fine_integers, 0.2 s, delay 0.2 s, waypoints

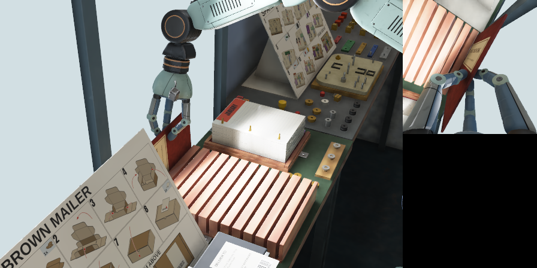R 543 366 152, -8 33 -94, 97 26 1, 10, tips 0 -14 147, 11 7 146, -11 6 147. Base. Camera -256 1132 894, 55 -62 -56, -74 -67 0
54272,36581,15225,-17382,-22672,-3099,1017,0,-1382,14665,1131,672,14646,-1065,611,14680,0,0,0

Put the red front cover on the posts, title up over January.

54257,36585,15075,-17366,-22653,-3053,231,0,-1482,14665,543,316,14688,-730,384,14710,-10,-41,-1
